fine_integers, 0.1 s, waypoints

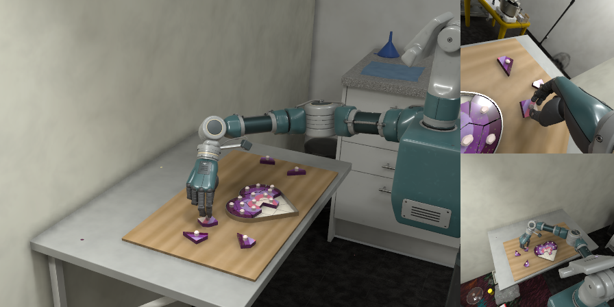R 578 67 51, 1 0 -100, -26 97 0, 15, tips 15 32 125, 23 62 126, 7 62 126, -10 40 66, -21 39 60. Base. Camera -103 1299 849, 41 -82 -41, -89 -45 2
57827,6675,5090,-4091,31092,16,1466,1510,3200,12457,2343,6171,12580,653,6162,12561,-969,4033,6603,-2122,3892,5959,0,0,0

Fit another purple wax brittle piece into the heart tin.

57827,6675,3490,-4084,31095,13,1460,1523,3183,12389,2341,6218,12521,652,6187,12600,-975,4042,6604,-2127,3886,5993,-29,-56,2
